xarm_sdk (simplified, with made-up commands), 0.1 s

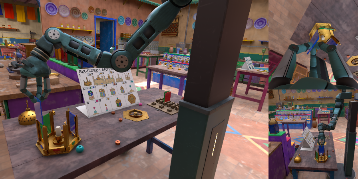R 323 481 234, 2 5 -100, 14 -99 -5, 2, tips 0 -11 152, 7 4 151, -7 4 151. Base. Camera -350 598 466, 70 -65 -29, -66 -75 6
arm.set_servo_cartesian([322.5, 480.7, 233.7, -177.1, -1.5, 8.0])
arm.set_gripper_position(10)
arm.move_thumb(0.0, -10.8, 152.3)
arm.move_index(7.4, 4.2, 151.1)
arm.move_middle(-7.1, 4.1, 151.5)
base.move(0.0, 0.0, 0.0)

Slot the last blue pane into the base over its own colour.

arm.set_servo_cartesian([322.6, 480.9, 227.5, -176.9, -1.5, 8.0])
arm.set_gripper_position(0)
arm.move_thumb(-1.0, 4.1, 144.3)
arm.move_index(-0.7, -8.8, 143.4)
arm.move_middle(-0.1, -6.9, 144.8)
